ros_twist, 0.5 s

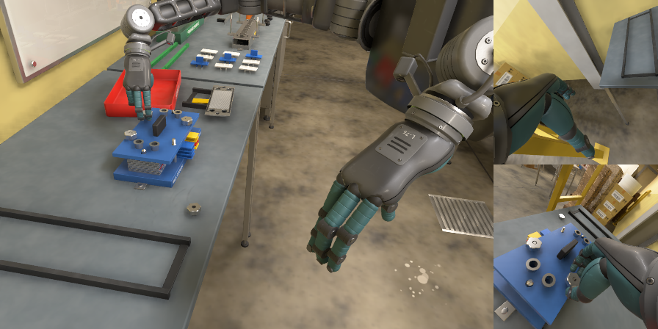R 528 -436 91, -1 1 -100, 45 89 0, 30, tips 15 24 124, 24 69 125, 6 69 125, -10 43 56. L 496 235 229, 0 0 -100, -100 0 0, 96, tips 15 12 123, 21 -106 124, 4 -106 125, -12 -107 122. Base. Camera 792 433 533, -46 -69 -56, -85 53 5

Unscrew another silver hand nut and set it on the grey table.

right_twist: {linear: {x: -0.003, y: 0.002, z: -0.001}, angular: {x: -0.01, y: 0.01, z: -1.46}}
right_gripper: {position: 0.033}
right_thumb: {thumb_x: 0.000, thumb_y: 0.000, thumb_z: 0.000}
right_index: {index_x: 0.000, index_y: 0.002, index_z: 0.000}
right_middle: {middle_x: 0.000, middle_y: 0.003, middle_z: 0.000}
right_ring: {ring_x: 0.000, ring_y: -0.004, ring_z: 0.016}
left_twist: {linear: {x: 0.000, y: 0.000, z: 0.000}, angular: {x: 0.00, y: 0.00, z: 0.00}}
left_gripper: {position: 0.096}
left_thumb: {thumb_x: 0.000, thumb_y: 0.000, thumb_z: 0.000}
left_index: {index_x: 0.000, index_y: 0.000, index_z: 0.000}
left_middle: {middle_x: 0.000, middle_y: 0.000, middle_z: 0.000}
left_ring: {ring_x: 0.000, ring_y: 0.000, ring_z: 0.000}
cmd_vel: {linear: {x: 0.000, y: 0.000}, angular: {z: 0.000}}
